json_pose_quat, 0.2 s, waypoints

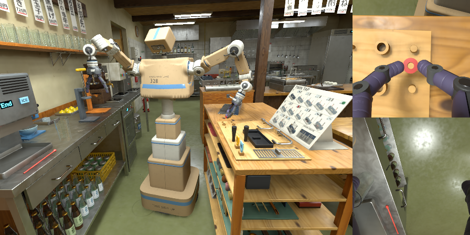R 489 -283 1140, 0 0 -100, 0 100 0, 126, tips 0 -74 146, 0 74 147. L 142 504 909, 15 -47 -87, -95 -31 0, 16, tips 0 16 146, 0 -16 147. Base. Camera 1417 511 1296, -91 -28 -30, -28 96 -4
{"right": {"position": [0.489, -0.283, 1.140], "rotation": [0.001, 0.001, -1.000, 0.001], "gripper": 0.126, "thumb": [0.000, -0.074, 0.146], "index": [0.000, 0.074, 0.147]}, "left": {"position": [0.142, 0.504, 0.909], "rotation": [0.153, 0.781, -0.569, 0.207], "gripper": 0.016, "thumb": [0.000, 0.016, 0.146], "index": [0.000, -0.016, 0.147]}, "base": [0.000, 0.000, 0.000]}

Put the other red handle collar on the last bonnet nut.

{"right": {"position": [0.489, -0.283, 1.139], "rotation": [0.000, 0.001, -1.000, 0.000]}, "left": {"position": [0.108, 0.516, 0.943], "rotation": [0.164, 0.750, -0.609, 0.199], "gripper": 0.000, "thumb": [0.000, 0.011, 0.145], "index": [0.000, -0.010, 0.144]}, "base": [0.000, 0.000, -0.001]}
